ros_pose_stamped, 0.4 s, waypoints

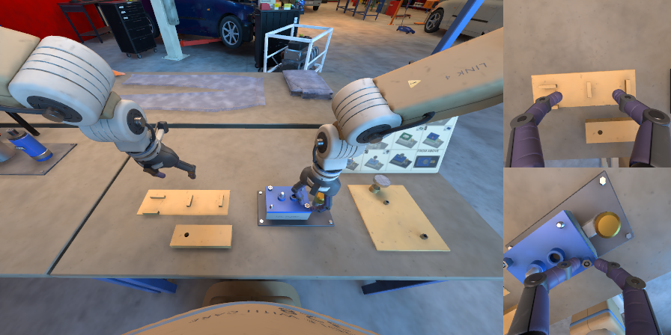R 352 -163 80, 0 0 -100, -57 -82 0, 19, tips 0 -18 146, 0 18 147. L 410 217 143, 31 0 -95, -2 -100 0, 72, tips 0 45 146, 0 -44 147. Base. Head 0 48. Camera 107 1 517, 67 0 -75, 0 -100 0
right_pose: {position: {x: 0.3523, y: -0.1628, z: 0.0804}, orientation: {x: 0.954, y: -0.300, z: -0.001, w: 0.002}}
right_gripper: {position: 0.0192}
right_thumb: {thumb_x: 0.0000, thumb_y: -0.0181, thumb_z: 0.1459}
right_index: {index_x: 0.0000, index_y: 0.0176, index_z: 0.1467}
left_pose: {position: {x: 0.4103, y: 0.2167, z: 0.1430}, orientation: {x: -0.988, y: 0.011, z: -0.155, w: 0.001}}
left_gripper: {position: 0.0716}
left_thumb: {thumb_x: 0.0000, thumb_y: 0.0445, thumb_z: 0.1460}
left_index: {index_x: 0.0000, index_y: -0.0437, index_z: 0.1468}
base: {forward: 0.0000, left: 0.0000, turn_left: 0.000}
head: {pan: 0.002, tilt: 0.839}

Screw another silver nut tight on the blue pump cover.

right_pose: {position: {x: 0.3515, y: -0.1624, z: 0.0809}, orientation: {x: 0.985, y: 0.174, z: 0.000, w: 0.002}}
right_gripper: {position: 0.0193}
right_thumb: {thumb_x: 0.0000, thumb_y: -0.0176, thumb_z: 0.1458}
right_index: {index_x: 0.0000, index_y: 0.0171, index_z: 0.1467}
left_pose: {position: {x: 0.4106, y: 0.2166, z: 0.1430}, orientation: {x: -0.988, y: 0.011, z: -0.155, w: 0.001}}
left_gripper: {position: 0.0714}
left_thumb: {thumb_x: 0.0000, thumb_y: 0.0444, thumb_z: 0.1460}
left_index: {index_x: 0.0000, index_y: -0.0436, index_z: 0.1469}
base: {forward: 0.0001, left: 0.0001, turn_left: 0.000}
